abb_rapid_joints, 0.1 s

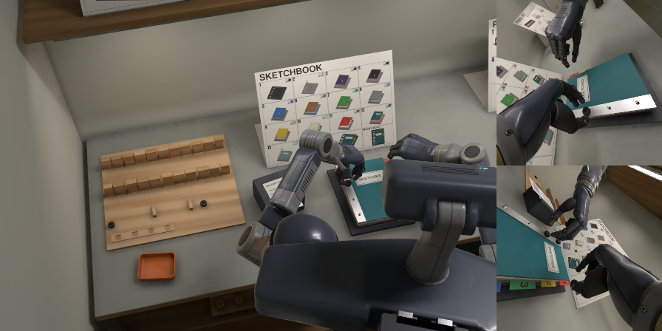R joints 2 49 -19 42 78 -61 -98, 659 27 97, 38 41 -83, 4 89 45, 9, tips 15 30 124, 15 64 126, 6 44 74, -10 40 66, -21 39 60. L joints 35 43 -50 76 51 -72 -31, 577 155 80, 0 0 -100, -69 72 0, 26, tips 15 -27 124, 24 -67 126, 6 -68 125, -10 -41 66, -21 -39 59. Torso joints 602. Base. Camera -494 141 1422, 61 18 -77, 23 -97 -4
T_ROB_R: MoveAbsJ [1.7,48.6,-18.9,41.8,78.4,-60.6,-98.5], vmax, fine, tool0;
T_ROB_R: g_MoveTo 9.1;
T_ROB_R: Set_thumb [14.9,29.6,124.2];
T_ROB_R: Set_index [15.2,63.6,125.5];
T_ROB_R: Set_middle [6.4,43.8,74.1];
T_ROB_R: Set_ring [-9.6,40.0,66.2];
T_ROB_R: Set_little [-21.3,39.3,59.6];
T_ROB_L: MoveAbsJ [34.8,43.4,-50.4,76.5,51.5,-72.2,-30.7], vmax, fine, tool0;
T_ROB_L: g_MoveTo 25.9;
T_ROB_L: Set_thumb [15.4,-26.5,124.4];
T_ROB_L: Set_index [23.9,-67.2,125.5];
T_ROB_L: Set_middle [6.0,-67.7,125.0];
T_ROB_L: Set_ring [-10.0,-40.7,65.6];
T_ROB_L: Set_little [-21.2,-39.5,59.3];
Set_torso [602.4];
Set_base [0.0,0.0,0.0];

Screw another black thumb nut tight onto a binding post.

T_ROB_R: Set_thumb [14.9,29.9,124.2];
T_ROB_R: Set_index [15.5,63.7,125.7];
T_ROB_R: Set_middle [6.4,43.7,74.1];
T_ROB_R: Set_ring [-9.6,40.0,65.8];
T_ROB_R: Set_little [-21.1,39.3,59.7];
T_ROB_L: MoveAbsJ [34.8,42.3,-50.6,75.5,51.1,-70.9,-31.8], vmax, fine, tool0;
T_ROB_L: g_MoveTo 25.8;
T_ROB_L: Set_thumb [15.6,-27.3,124.6];
T_ROB_L: Set_index [23.9,-67.1,124.8];
T_ROB_L: Set_middle [6.0,-67.8,125.0];
T_ROB_L: Set_ring [-10.1,-40.7,65.1];
T_ROB_L: Set_little [-21.0,-39.5,59.4];
Set_base [-0.1,0.1,0.0];
